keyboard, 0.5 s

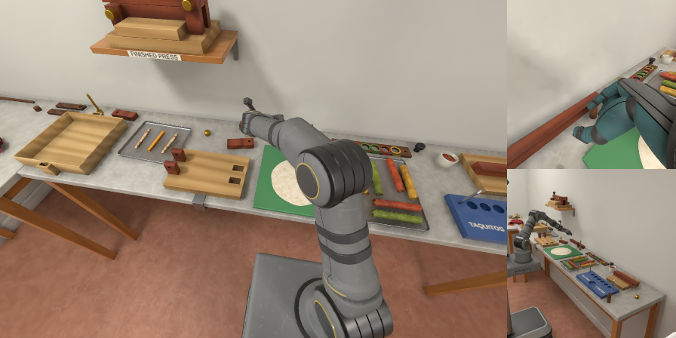R 66 496 601, -18 73 66, 97 0 25, 21, tips 13 16 104, 13 63 106, 5 36 62. Base. Head 9 53. Camera 627, 0 79 61, 100 0 0

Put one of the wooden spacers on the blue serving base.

> d65 f41 w12 e12 x1
